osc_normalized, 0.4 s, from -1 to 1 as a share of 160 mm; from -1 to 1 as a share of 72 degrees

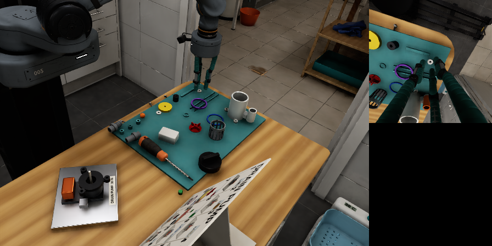R 327 471 38, 0 0 -100, -87 50 0, 28. Base. Camera 883 -309 672, -47 60 -65, 74 67 8

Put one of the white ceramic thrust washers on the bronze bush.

[0.007, -0.002, -0.094, 0.000, 0.000, 0.000, 0.56, 0.000, 0.000, 0.000]
